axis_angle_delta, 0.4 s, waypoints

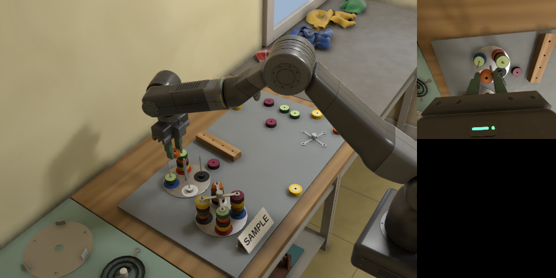R 719 168 133, 0 0 -100, 0 -100 0, 29. Base. Camera -3 862 983, 50 -59 -63, -79 -60 -6

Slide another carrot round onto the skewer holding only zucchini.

position: 1.2 2.5 -0.4; rotation: 0.86 -0.51 0.07 0.3; gripper: 2.2
base: 0.0 0.0 0.0
